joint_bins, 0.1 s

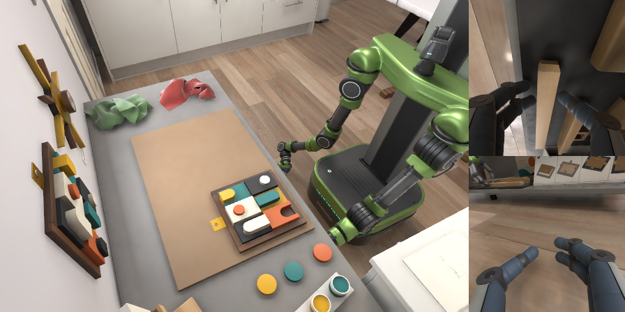R joints 62 2 49 53 -108 -39, 378 -324 66, 86 40 -31, 42 -91 0, 22, tips 0 -20 145, 12 19 146, -12 19 146. L joints 2 31 44 26 -33 167, 713 176 121, 6 -28 -96, 100 0 6, 34, tips 0 24 145, 12 -31 146, -12 -22 147. Torso joints 13. Base. Camera 1030 560 1542, -26 -60 -76, -91 42 -1

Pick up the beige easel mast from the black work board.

128 128 128 128 128 128 44 128 128 128 128 128 128 128 128 128 128 128 128 128 128 128 31 128 125 128 128 129 128 128 131 128 128 128 128 128
